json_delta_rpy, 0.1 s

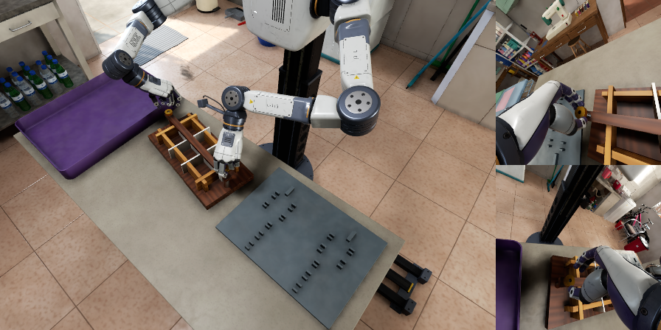R 473 -193 145, 0 0 -100, -80 60 0, 37, tips 15 21 124, 24 73 125, 6 73 125, -10 40 66, -21 39 60. L 536 159 136, 0 0 -100, -91 -42 0, 20, tips 15 -29 124, 23 -64 125, 7 -65 125, -10 -43 56, -22 -42 51. Base. Camera 907 588 905, -44 -40 -80, -66 75 -1

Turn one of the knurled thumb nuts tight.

{"left": {"position": {"x": 0.4, "y": 0.0, "z": 0.0}, "rotation": {"roll": 0.1, "pitch": 0.1, "yaw": 0.0}, "grip": 0.05}}
